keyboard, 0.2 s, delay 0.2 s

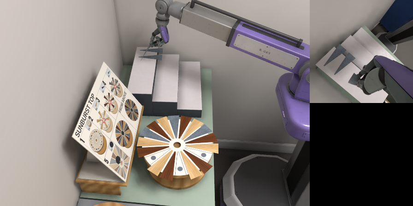R -44 814 1286, -71 70 6, 71 71 -1, 0, tips 14 41 122, 23 53 121, 4 51 123, -8 29 64, -17 31 56. Base. Camera 1109, -3 69 72, 100 4 0

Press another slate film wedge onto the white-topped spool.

> d2 r9 s23 q3 thumb -2 0 0
